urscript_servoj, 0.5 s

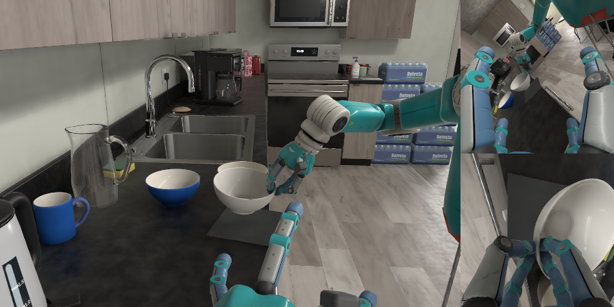R joints 6 70 -10 134 -131 81 -84, 396 -394 99, 51 -4 -86, 54 -76 36, 4, tips 0 -8 118, 8 0 122, 0 9 122, -7 0 121. L joints 33 25 -11 92 -61 90 -152, 400 103 221, -35 -93 -7, -94 35 1, 126, tips 0 73 123, 73 0 123, 0 -73 123, -73 0 123. Torso joints 540. Camera 433 417 456, 8 -95 -31, -100 -8 0
servoj([0.1021, 1.2190, -0.1783, 2.3336, -2.2944, 1.4086, -1.4578]) # right
rq_move(248) # right
set_thumb([0.000, -0.008, 0.118]) # right
set_index([0.008, 0.000, 0.122]) # right
set_middle([0.000, 0.009, 0.122]) # right
set_ring([-0.007, 0.000, 0.121]) # right
servoj([0.5706, 0.4417, -0.1921, 1.6097, -1.0575, 1.5700, -2.6576]) # left
rq_move(0) # left
set_thumb([0.000, 0.073, 0.123]) # left
set_index([0.073, 0.000, 0.123]) # left
set_middle([0.000, -0.073, 0.123]) # left
set_ring([-0.073, 0.000, 0.123]) # left
set_torso([0.540])

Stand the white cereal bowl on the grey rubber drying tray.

servoj([0.0490, 1.2226, -0.1660, 2.3340, -2.3231, 1.3689, -1.4577]) # right
rq_move(255) # right
set_thumb([0.001, 0.004, 0.109]) # right
set_index([-0.022, 0.000, 0.096]) # right
set_middle([0.003, -0.021, 0.097]) # right
set_ring([0.017, 0.000, 0.103]) # right
servoj([0.5697, 0.4426, -0.1917, 1.6121, -1.0576, 1.5692, -2.6569]) # left
